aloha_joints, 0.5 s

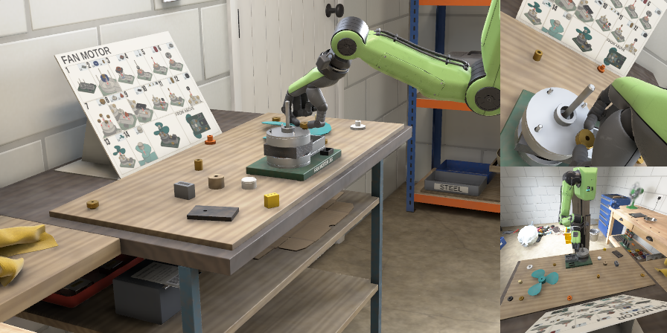R joints 5 19 112 -85 33, 494 -292 100, 0 0 -100, 87 -48 0, 12, tips 19 28 107, 18 67 108, 6 45 70, -10 42 62. Torso joints 790. Base. Camera 187 1241 491, 26 -92 -29, -96 -26 -4
[0.091, 0.333, 1.953, -1.479, 0.573, 0.13, 0.019, 0.028, 0.107, 0.018, 0.067, 0.108, 0.006, 0.045, 0.070, -0.010, 0.042, 0.062, 0.790, 0.000, 0.000, 0.000]

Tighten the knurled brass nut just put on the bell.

[0.091, 0.332, 1.952, -1.481, 0.572, 0.02, 0.007, 0.036, 0.106, 0.028, 0.058, 0.108, 0.006, 0.045, 0.070, -0.010, 0.042, 0.062, 0.790, 0.000, 0.000, 0.000]
